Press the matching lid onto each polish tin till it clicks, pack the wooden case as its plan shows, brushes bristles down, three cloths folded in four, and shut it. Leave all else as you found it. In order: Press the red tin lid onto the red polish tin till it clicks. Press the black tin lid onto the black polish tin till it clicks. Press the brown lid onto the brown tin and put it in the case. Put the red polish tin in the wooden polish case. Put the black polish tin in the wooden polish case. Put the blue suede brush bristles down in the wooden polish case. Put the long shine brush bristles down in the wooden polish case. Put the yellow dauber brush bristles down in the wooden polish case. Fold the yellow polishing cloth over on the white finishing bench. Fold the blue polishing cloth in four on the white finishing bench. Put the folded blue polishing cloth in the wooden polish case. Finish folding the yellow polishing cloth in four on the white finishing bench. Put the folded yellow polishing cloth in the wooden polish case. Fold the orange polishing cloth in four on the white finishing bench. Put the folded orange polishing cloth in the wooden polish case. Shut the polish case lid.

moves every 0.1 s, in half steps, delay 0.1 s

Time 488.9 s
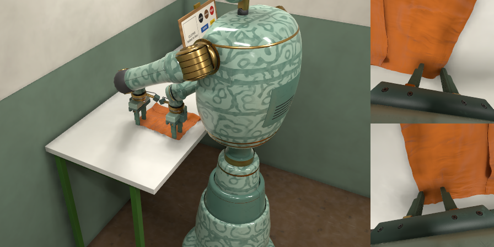C535 R491769614500600500547500588041e550706655 L448769639500600500453500411041e446680576

hold
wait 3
R502506501500500500496 L501504498500500500495
hold
hold
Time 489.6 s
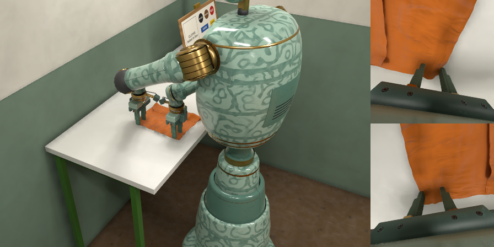C535 R491769614500600500547500588037e550706655 L448769639500600500454500411037e447680576

R503504500 L500506500
R503504500500500500496 L500506500500500500496
L501504498
R502506501
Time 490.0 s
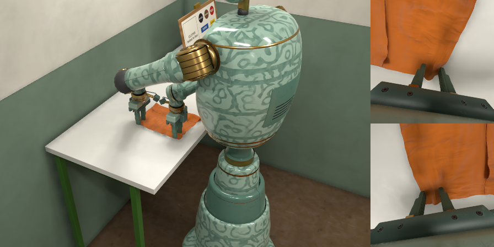C535 R491769614500600500547500588033e550707655 L448769639499600500454500411033e447680576

hold
R502506501500500500495 L501506498500500500496
R502504501
hold
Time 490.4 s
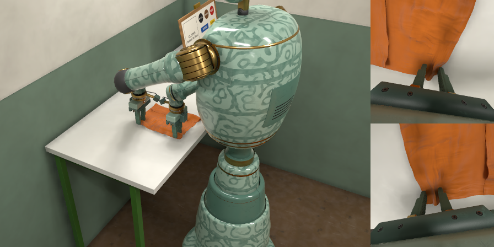C535 R491769614499600500547500588028e550707655 L448769639499600500454500411029e447680576

L500504500
R502506501501500498497 L500504500500500500496
R502506501501500498497
L501506498
hold
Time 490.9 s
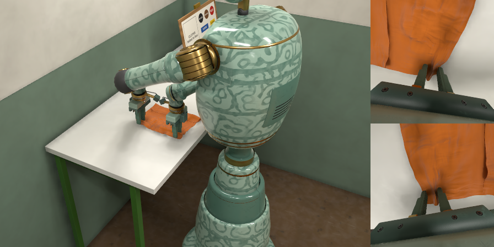C535 R491769614500600500547500588026e550707655 L448769640499600500453500411025e447680576

R502504501500500500495 L501506498500500497496
L501504498
L501504498500500500500
R502506501
